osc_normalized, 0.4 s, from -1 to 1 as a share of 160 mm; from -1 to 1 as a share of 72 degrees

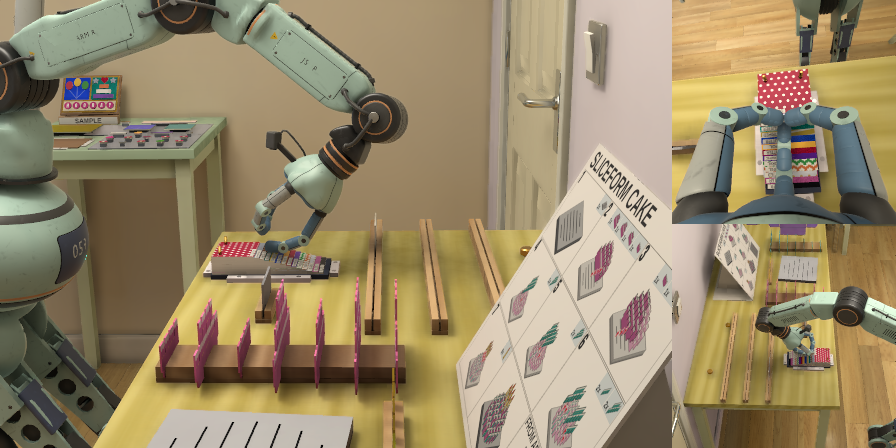R 415 -207 61, -72 0 -69, 41 80 -43, 10, tips 0 -9 133, 8 4 133, -18 11 146. Base. Camera 602 -1570 463, -5 96 -27, 100 5 -2

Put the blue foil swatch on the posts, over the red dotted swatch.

[0.086, 0.029, 0.063, 0.015, -0.210, 0.020, 0.89, 0.000, 0.000, 0.000, 0.000, 0.000, 0.000, 0.009, -0.004, 0.009, 0.000, 0.000, 0.000]
